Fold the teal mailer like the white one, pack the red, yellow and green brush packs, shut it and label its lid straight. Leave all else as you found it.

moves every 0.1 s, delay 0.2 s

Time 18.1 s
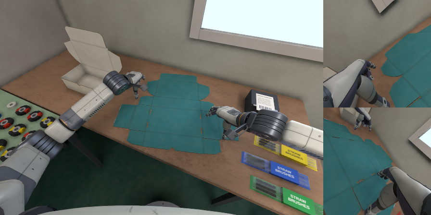C550 R560623334495599512462487592096t515488623i521606624m504606625r487607622l472604602e638568256 L472620391508596528474529408072t515512623i515393623m506456579r490460570l479462567e405599295 E503550

hold
Lr500500498
Lr500500499
Rm500498500
Ri498500500m500481499r500489501l500498501
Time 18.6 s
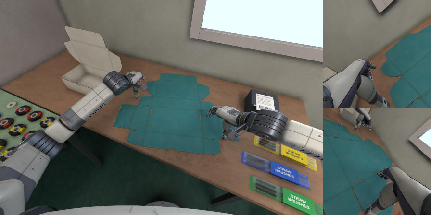C550 R560623334495599512462487592096t515488623i521606624m504606625r487607622l472604602e638568256 L472620391508596528474529408072t515512623i515394624m506456574r490460566l479461560e405599295 E503550

Ri496500500m500456485r500458494l502476507
Ri495500500m502446462r502437467l506446496
Rm502461457r503451448l507440468
Ri498500500m502484471l505464455
Rl501490466
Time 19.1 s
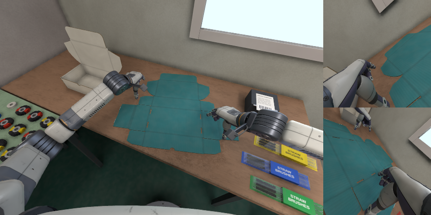C550 R560623334495599512462487592080t515488623i517606624m504559607r488560612l475574609e638568256 L472620391508596528474529408072t515512623i515394624m506456574r490460566l479461560e405599295 E503550

Rm500499494l500501485
Rm500500495r500501495
Rl500501497
hold
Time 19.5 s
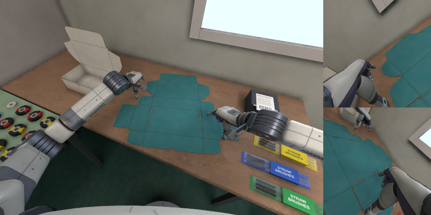C550 R560623334495599512462487592072t515488623i515605624m506543578r490539570l478538562e638568256 L472620391508596528474529408072t515512623i515394624m506456574r490460566l479461560e405599295 E503550

hold
hold
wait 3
R500501498500496500500t500515501i500489501 L499501489499506501500t500484501i500512502
R501501495500492500500t500516501i500489502 L497502479499512502500t500482498
